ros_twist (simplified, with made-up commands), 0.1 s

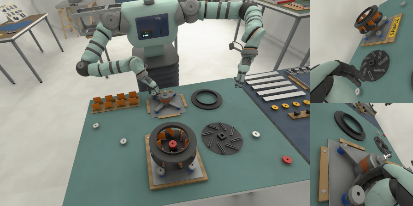R 352 -61 41, 0 -1 -100, 73 68 -1, 36, tips 13 15 105, 20 63 106, 6 64 105. L 531 332 172, 0 0 -100, -86 51 0, 48, tips 12 -9 104, 20 -69 105, 5 -69 106. Base. Camera 1098 -89 644, -74 3 -67, 13 99 -10

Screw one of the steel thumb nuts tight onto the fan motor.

right_twist: {linear: {x: 0.001, y: 0.001, z: 0.003}, angular: {x: -0.02, y: -0.03, z: 2.10}}
right_gripper: {position: 0.036}
right_thumb: {thumb_x: 0.000, thumb_y: 0.000, thumb_z: 0.000}
right_index: {index_x: 0.000, index_y: 0.000, index_z: 0.000}
right_middle: {middle_x: 0.000, middle_y: 0.000, middle_z: 0.000}
left_twist: {linear: {x: -0.001, y: -0.003, z: 0.002}, angular: {x: 0.00, y: 0.00, z: 0.00}}
left_gripper: {position: 0.048}
left_thumb: {thumb_x: 0.000, thumb_y: 0.000, thumb_z: 0.000}
left_index: {index_x: 0.000, index_y: 0.000, index_z: 0.000}
left_middle: {middle_x: 0.000, middle_y: 0.000, middle_z: 0.000}
cmd_vel: {linear: {x: 0.000, y: 0.000}, angular: {z: 0.00}}
